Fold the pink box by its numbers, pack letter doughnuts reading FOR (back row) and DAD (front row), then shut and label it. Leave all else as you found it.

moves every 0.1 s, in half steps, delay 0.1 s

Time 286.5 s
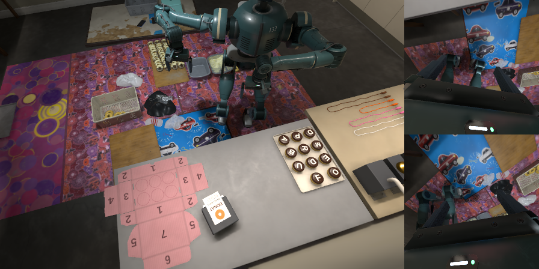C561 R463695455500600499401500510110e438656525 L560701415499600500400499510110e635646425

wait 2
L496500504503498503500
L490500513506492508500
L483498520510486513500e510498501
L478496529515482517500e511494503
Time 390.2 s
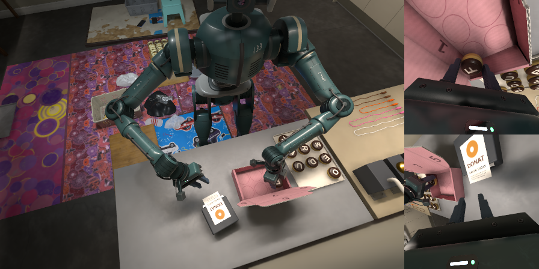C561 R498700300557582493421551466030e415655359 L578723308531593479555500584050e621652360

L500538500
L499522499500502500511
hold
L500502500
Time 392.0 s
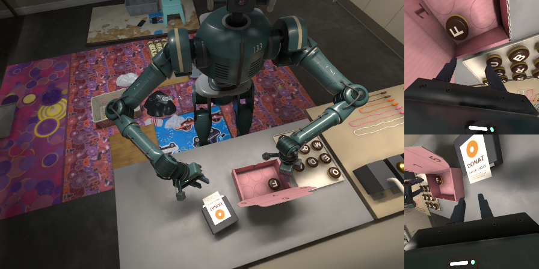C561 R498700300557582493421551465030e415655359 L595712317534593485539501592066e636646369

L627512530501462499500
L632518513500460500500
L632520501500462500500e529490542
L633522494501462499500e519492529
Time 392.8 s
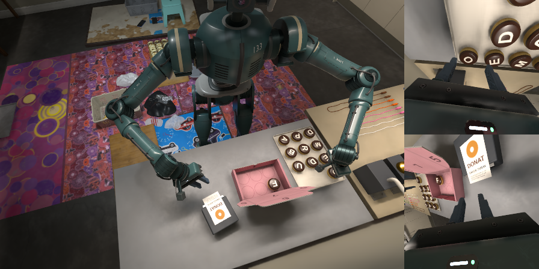C561 R498700300557582493421551466030e415655359 L648719323537593505486500599066e650644388

hold
hold
hold
hold
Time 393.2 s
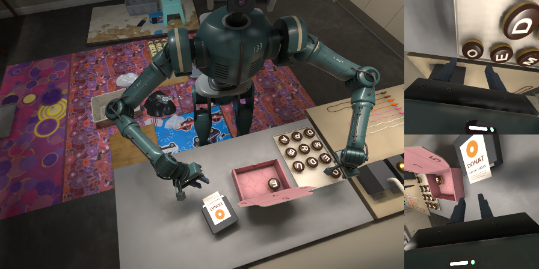C561 R498700300557582493421551466030e415655359 L654720322536593507481500598066e650644388

hold
hold
hold
R499498499
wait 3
L497516497500502500500
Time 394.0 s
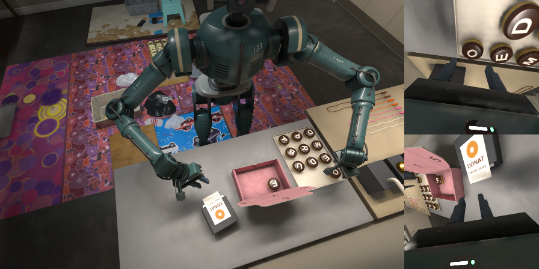C561 R497699300557582493421551466030e415655359 L654720322537593507481500598066e650644388

L494532497500506500500
L494544500500506500500
L496546499500504500500
L497540500
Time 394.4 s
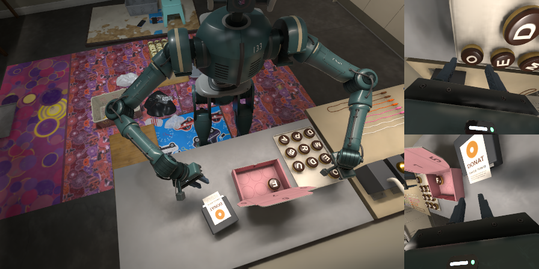C561 R497699300557582493421551466030e415655359 L653725322537593506484500599066e649646387

L499528499
L500514500
hold
L500500500
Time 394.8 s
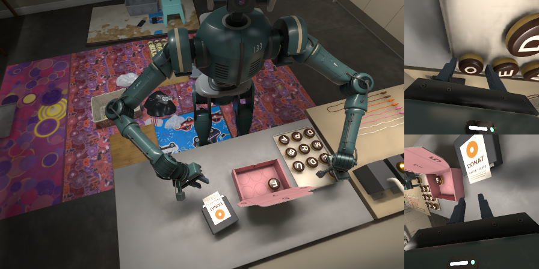C561 R497699300557582493421551466030e415655359 L653732322537593506484500599066e647649385

L500500500500500500483
hold
hold
hold
hold
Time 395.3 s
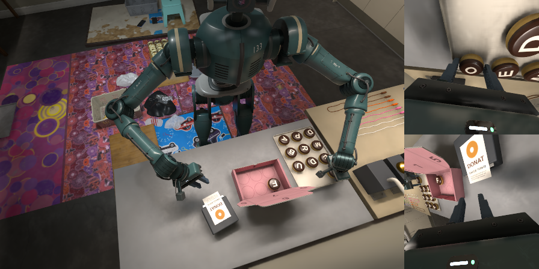C561 R497699300557582493421551466030e415655359 L653732322537593506484500599055e647649385

L500500500500500500493
hold
hold
L500500500500500500490
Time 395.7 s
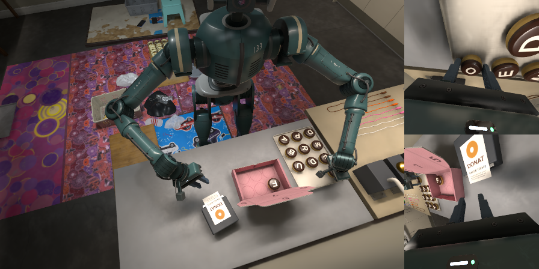C561 R497699300557582493421551466030e415655359 L653732322537593506484500599049e647649385

hold
hold
L500500500500500500503
hold
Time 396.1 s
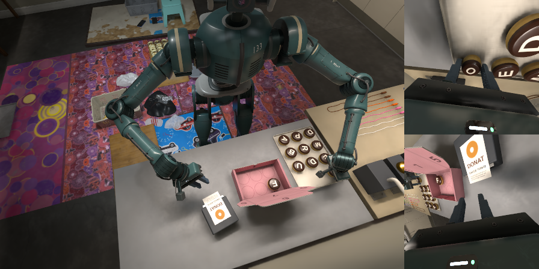C561 R497699300557582493421551466030e415655359 L653732322537593506484500599044e647649385

L500494500
L500478500
L496458499500502500500
L484440499500504500500
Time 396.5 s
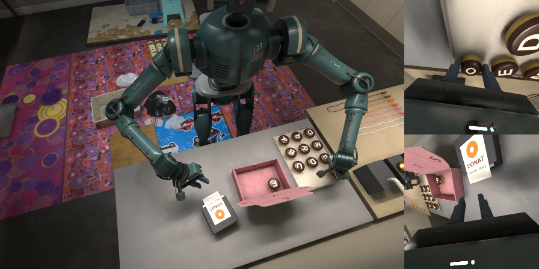C561 R497699300557582493421551466030e415655359 L653730322537593506484500599049e648649386

L459436502500510500500
L420452506500518500500
L387470508500526500500
L371478507500528500500
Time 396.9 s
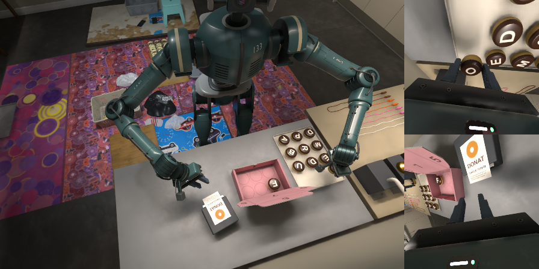C561 R497699300557582493421551465030e415655359 L644718323537593503492500600049e650644388

L370480506500528500500e476498461
L370482500500530500500
L372488492501530501500
L374494476501530501500
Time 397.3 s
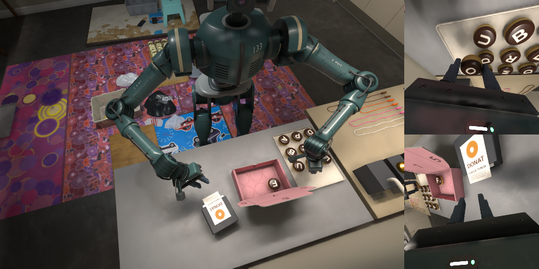C561 R497699300557582493421551466030e415655359 L616714324538592494514501599049e646645380

L376498459501530501500
L379502448500530500500
L381504442500530500500
L383506440500530500500
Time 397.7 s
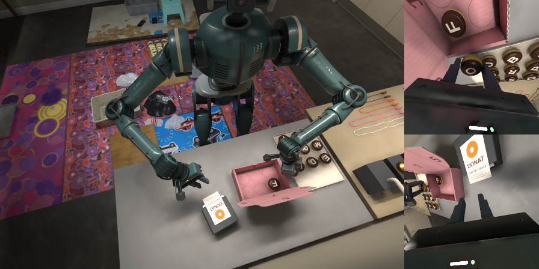C561 R497699300556582493421551466030e415655359 L590713316535593487535500594049e631648366

L391506446499526501500e410502450
L410504455499522501500
L438502469499516501500
L470502485
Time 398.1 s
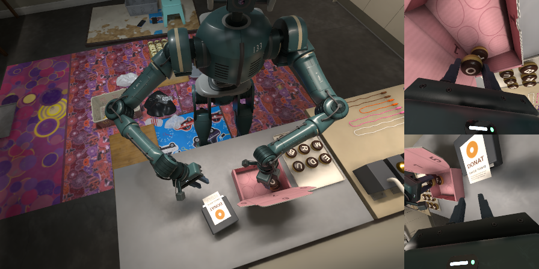C561 R497699300557582493421551466030e415654359 L567714305532593481552500585049e612649355

L493500496
hold
hold
L500514503
L499532504500498500500
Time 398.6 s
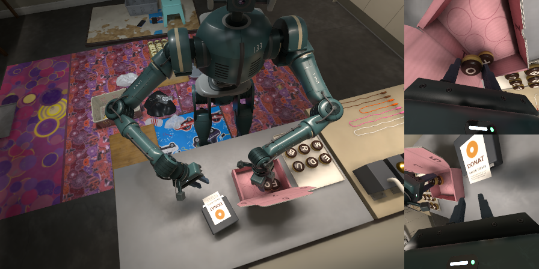C561 R497699300557582493421551466030e415654359 L563714303531593479555500584049e609649354

L496552504
L497560503
L500560503
L500550500
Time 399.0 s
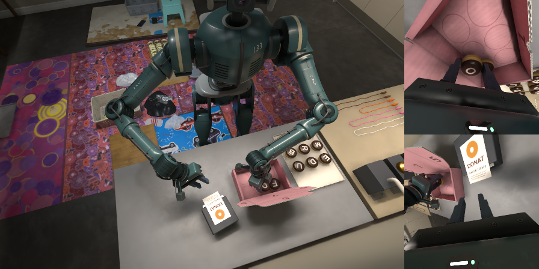C561 R497699300557582493421551466030e415654359 L563724304531593480554500584049e607654355

L500536500
L500522500500500500512
hold
L500502500
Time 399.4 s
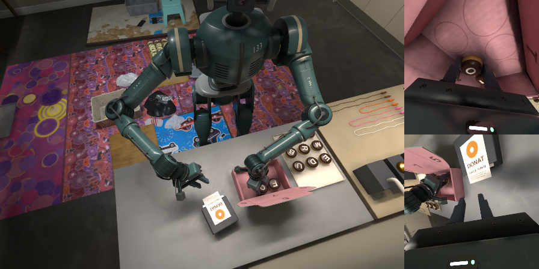C561 R497699300557582493421551466030e415654359 L563732304531593480554500584053e605658356

hold
hold
hold
L500484500
L500466500
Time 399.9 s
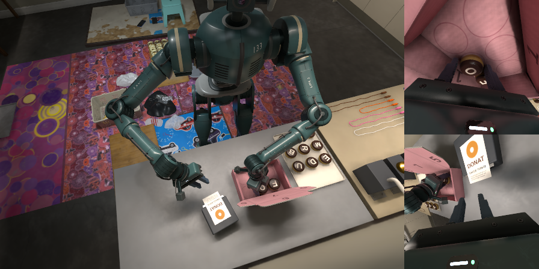C561 R497699300557582493421551466030e415654359 L563732304531593480554500584061e605658356

L500446500
L500434500
L500428500e514460488
L507434504500500500505
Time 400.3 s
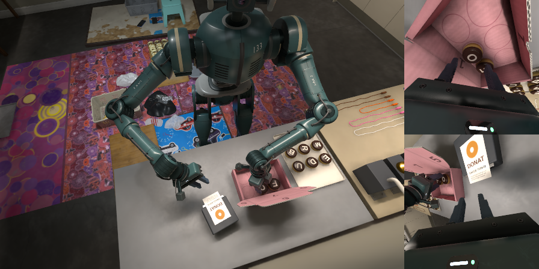C561 R497699300557582493421551466030e415654359 L563720304531593480554500584061e607654355

L546458530500504500500
L588484559501508499500
L611498575501510499500
L611500578500510500500
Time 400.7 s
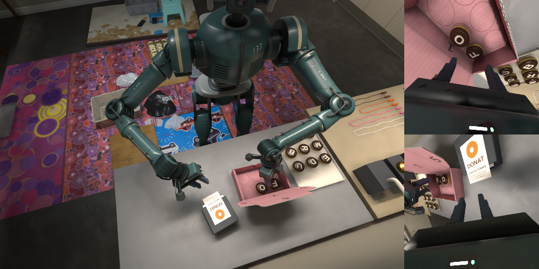C561 R497699300557582493421551465030e415655359 L575712312531593478557500582066e620648358

L611502578501510501500
L609504580503510500500
L607510582501510499500
L601518585500510500500
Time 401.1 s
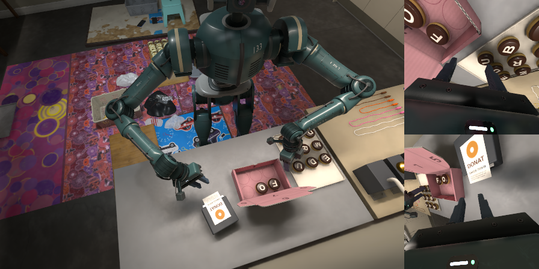C561 R497699300557582493421551465030e415655359 L598713328529593476564500577066e643645377

L597524590500510500500
L591528590503510500500
L575524575501508501500
L558518555500504500500
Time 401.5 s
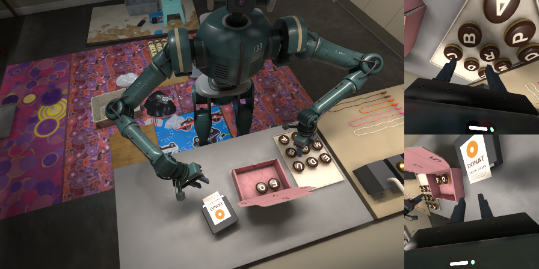C561 R497699300557582493421551465030e415655359 L618718347527593474569500572066e657641403

L532510530
hold
hold
hold
